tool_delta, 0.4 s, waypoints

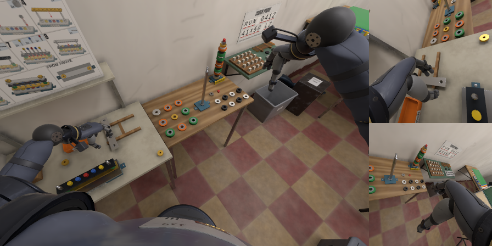R 294 332 432, 0 100 0, 18 0 98, 96, tips 15 -12 123, 21 106 124, 4 106 125, -13 107 122, -28 104 102. L -366 598 323, 0 100 0, -42 0 -91, 46, tips 15 -16 125, 24 -78 125, 6 -77 125, -10 -40 66, -21 -39 59. Base. Camera 1520, 0 82 58, 100 0 0

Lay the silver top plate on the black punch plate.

R500500500 L428433567500500555501t500500500i500500500m500500500r500500500l500499499 B500500500
